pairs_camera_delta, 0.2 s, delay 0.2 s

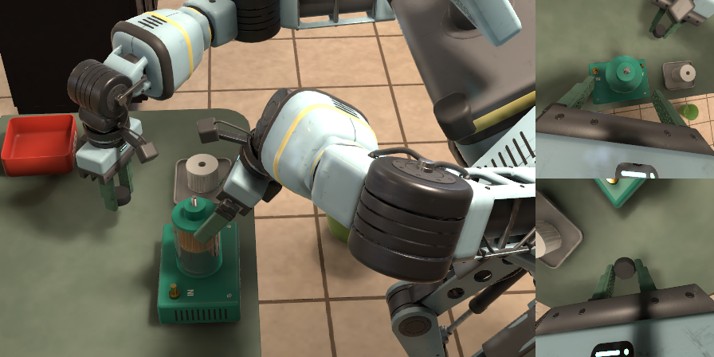R -240 25 1339, 1 74 67, -43 61 -67, 35. L -72 40 1176, -51 52 68, 28 -65 71, 100. Base. Camera 1786, 0 -74 -67

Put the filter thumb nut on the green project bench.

R: position x=-6 y=+33 z=+38 rotation rx=+0.0 ry=+0.1 rz=+0.1 grip=-8 | L: position x=+0 y=+0 z=+0 | base forward=+0 left=+0 turn_left=+0.0
